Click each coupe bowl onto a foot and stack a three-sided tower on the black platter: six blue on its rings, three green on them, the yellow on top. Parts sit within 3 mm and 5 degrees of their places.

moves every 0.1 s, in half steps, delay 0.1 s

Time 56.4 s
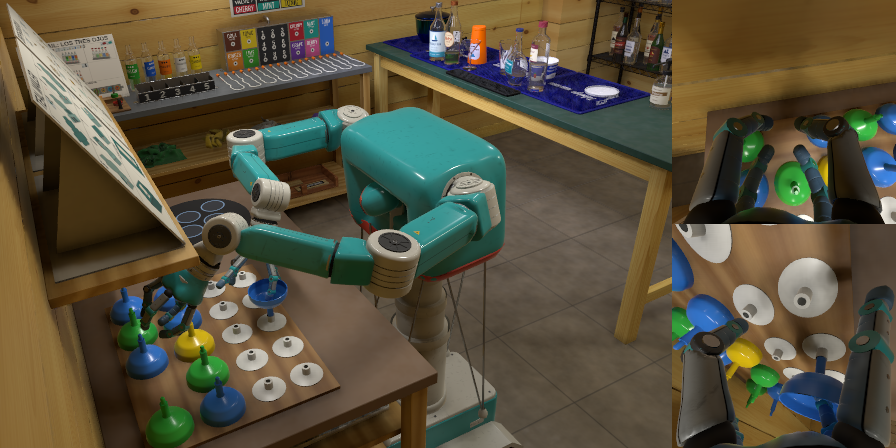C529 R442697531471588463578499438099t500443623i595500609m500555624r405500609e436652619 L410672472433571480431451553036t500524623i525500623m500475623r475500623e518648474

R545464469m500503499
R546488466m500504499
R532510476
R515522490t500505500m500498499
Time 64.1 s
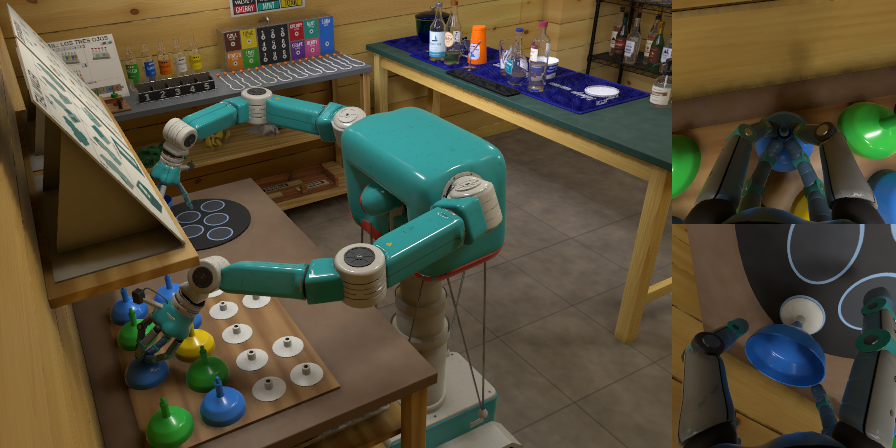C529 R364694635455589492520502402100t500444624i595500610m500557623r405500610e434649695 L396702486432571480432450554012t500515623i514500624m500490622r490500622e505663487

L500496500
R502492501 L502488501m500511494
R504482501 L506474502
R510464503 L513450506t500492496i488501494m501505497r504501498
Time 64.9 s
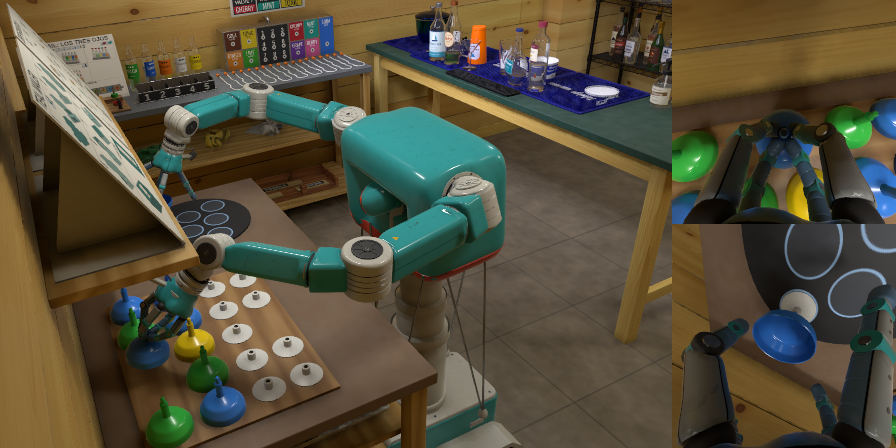C529 R369684634457590491519499402100t500444623i596500609m500557623r404500609e435644696 L401688488432571481432450554010t500515623i514500624m500491622r490500622e508656482

R561462435477518472500 L557446527538506486500i487501493m501506497r505501498
R561472422474520469500 L557466527553508482500t500490495i485501492m501508496r506501497
R562476416472520467500 L554478529562508481500t500489494i484501491m501509495r508501496
R562478416471520464500 L550482534568504481500i484501491m501508495r507501496
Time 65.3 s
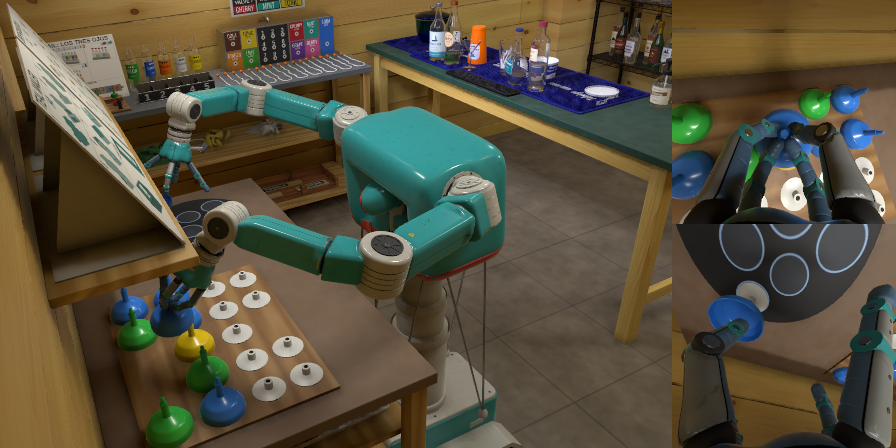C529 R382675620473594480504480402100t500444623i596500609m500557623r404500609e433641690 L413676494439579504429443542010t500515623i514500624m500491622r490500622e515651476

R562478416471520464500 L545484538570498481500i484501491m501508495r507501496
R562478416470522466500e488506469 L537486544570492483500i484502491m501508495r507502496
R562478416470522466500e490502470 L533486550568486483500i484502491m501508496r507502496
R562478418472520467500 L532486553565480484500i484502491m501508496r506502496
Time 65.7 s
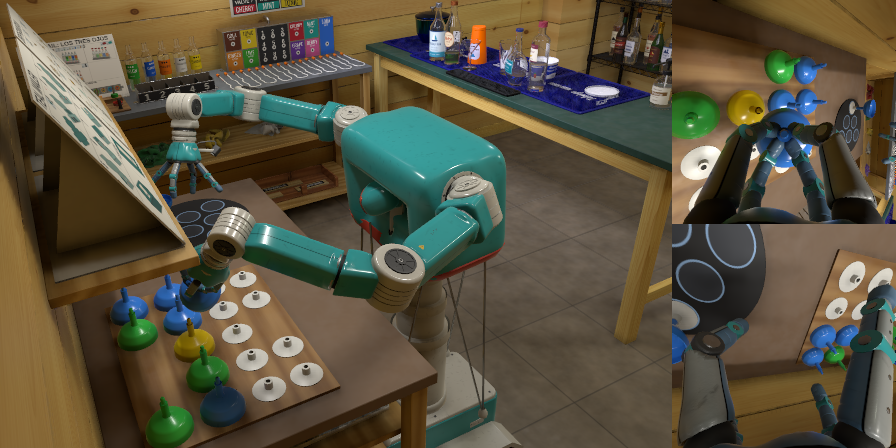C529 R396671600493592462481461410100t500444623i596500609m500557623r404500609e430643683 L423673503450574545420440510010t500514623i513500623m500491622r491500622e519656473

R564480419472520467500 L532486553563476483500i484502491m501508496r506502497
R564478417470520466500 L533484551561470485500i484502491m501508496r506502497
R564478419470522466500 L534486554559464484500i484502491m502508496r506502497
R562480418470522466500 L533486556555460483500i484502491m502507496r506502497
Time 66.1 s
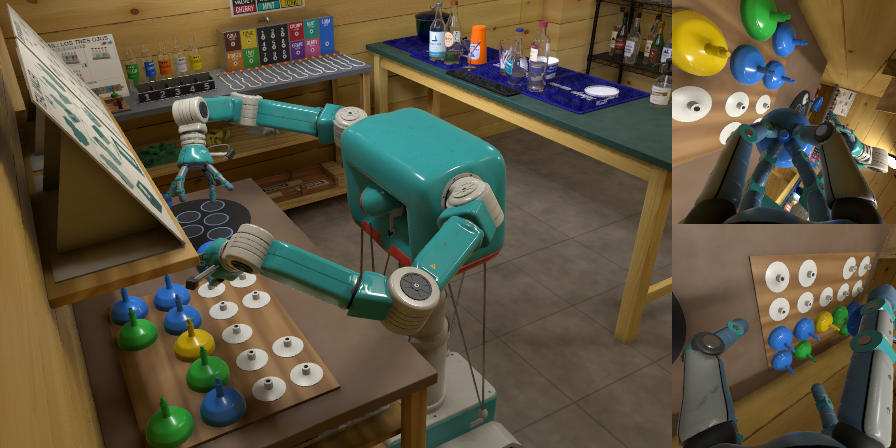C529 R410667581507581442456451425100t500444623i596500609m500557623r404500609e428646676 L430670515447553567416456468010t500514623i513500623m500491622r490500622e526666469

R562480418470520466500e493518473 L533486556553460484500i484502491m502507496r506502497
R558480425472518469500 L531486551546460485500t500489494i484502491m502507496r506502497
R552482436476516474500 L527488543538464486500i484502491m502507496r506502497
R536488455483512480500 L521490533528476490500i484502491m502507496r506502497
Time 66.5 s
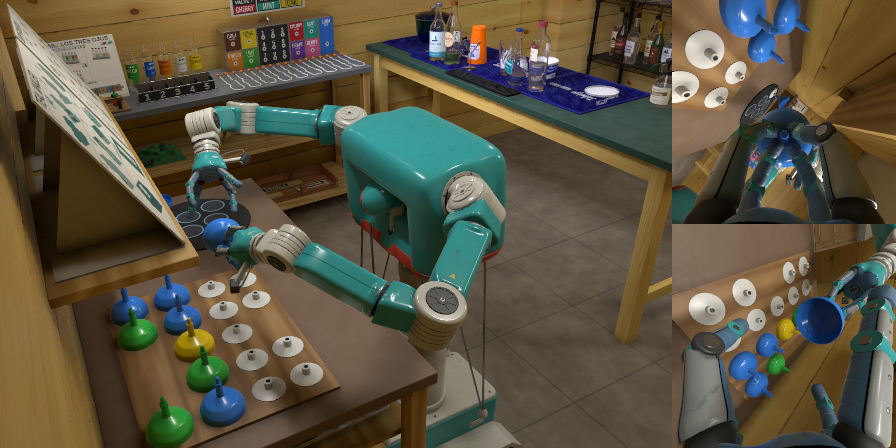C529 R423662562515564425433450445100t500444623i596500609m500557623r404500609e426650670 L437667527432534565428487432010t500514623i513500623m500491622r490500622e537669464

R523492473489508486500 L515492521519486493500i484502491m502507497r506502498
R512496487 L507494511509492497500i484502491m502507497r506502498e505490497
L503496505i484502491m502507497r506502498e500494500
Lt500488494i484502491m502507496r506502497e500498500
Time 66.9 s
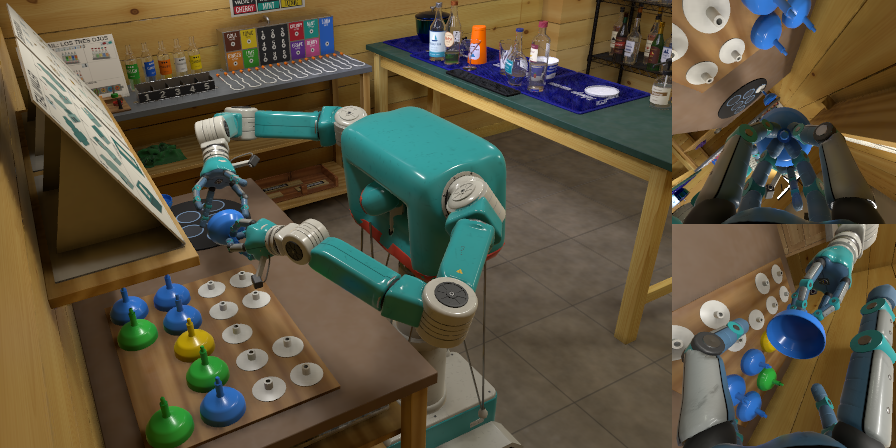C529 R428661554516556418425454454100t500444623i596500609m500557623r404500609e426652667 L440666532426529561437502422010t500514623i513500623m500491622r490500622e540666462

Li484502491m502507496r506502497
Li484502491m502507496r505503497
R501496502 Li484502491m502507497r505503497
Li484502491m502506497r505503497
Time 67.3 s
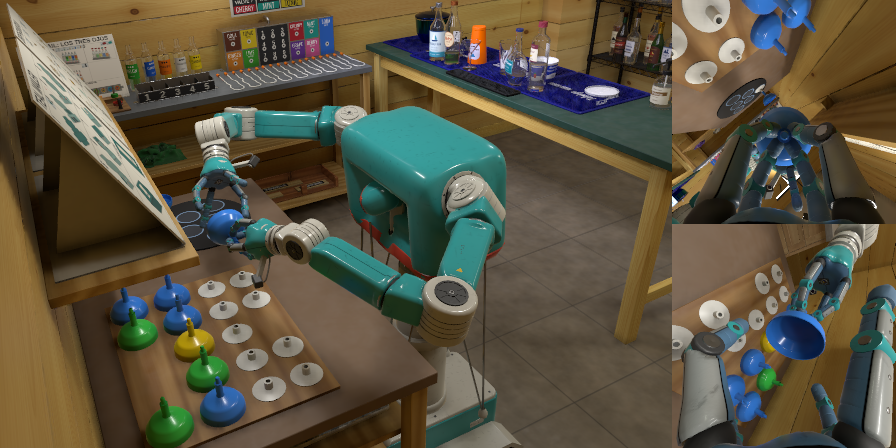C529 R428661554516556418425453454100t500444623i596500609m500557623r404500609e426652667 L440666532426529561437502422010t500514623i513500623m500491622r490500622e540666462

Li484502491m502506497r505503498
R501498496 Li484502490m502507496r505503497
R502500488 Li484503490m502507496r505503497
R505506476 Li484503491m502506496r505503497
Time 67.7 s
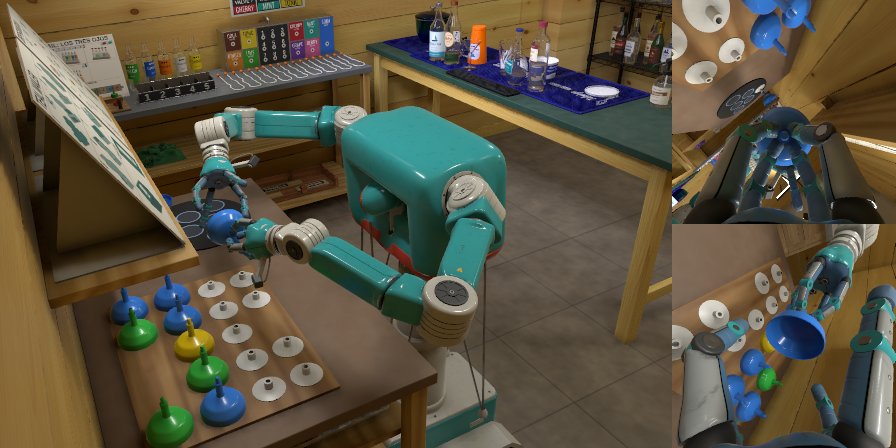C529 R428661554516556418425453454100t500444623i596500609m500557623r404500609e426652667 L440666532426529561437502422010t500514623i513500623m500491622r490500622e540666462

R506510464 Li484503492m502506497r505503498
R508508461498500499500 Li484503491m502506497r505503497
R513506464 Li484503491m502506497r505503497
R512504472t500508500m500492500 Li484503491m502506497r505502497
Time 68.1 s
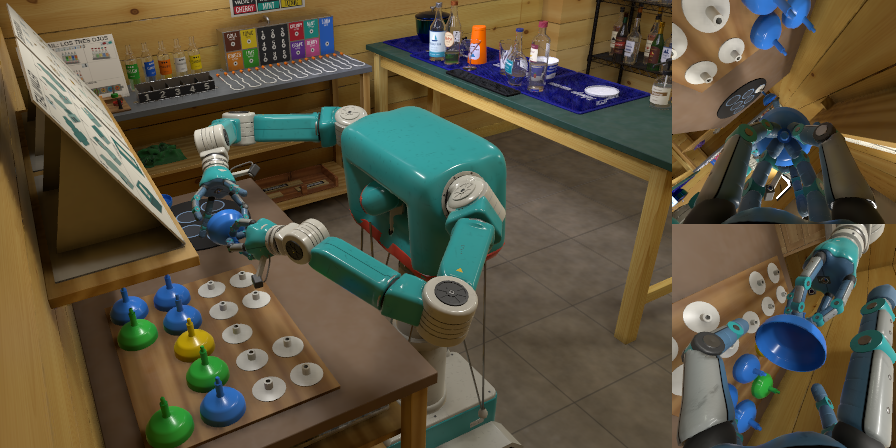C529 R429664546516555418425453454100t500444623i596500609m500557623r404500609e425653660 L440666532426529561437502422010t500514623i513500623m500491622r490500622e540666462

R510500482t500511500m500488500 Li484503491m502506497r505502498
R507498492t500510500m500488500 Li484503491m502506497r505502498
Rt500506500m500488500 Li484503491m502506497r505502498
Rt500493500m500492500 Li484503491m502506497r505502497
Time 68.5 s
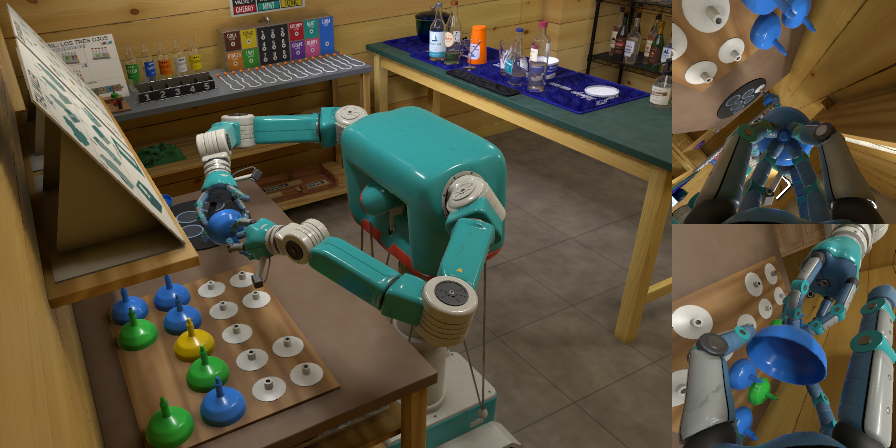C529 R430664542516555418425453454080t500452624i596500609m500546623r404500609e425653656 L440666532426529560437502422010t500514623i513500623m500491622r490500622e540666462

Rt500497500m500495500 Li484503491m502506497r505502497
Rt500504500i497500502m500492499r503500502 Li484503491m502506497r505502497
Rt500508499i494500505m500488498r506500505 Li483503491m502506497r505502498
Li483503491m502506497r505502498
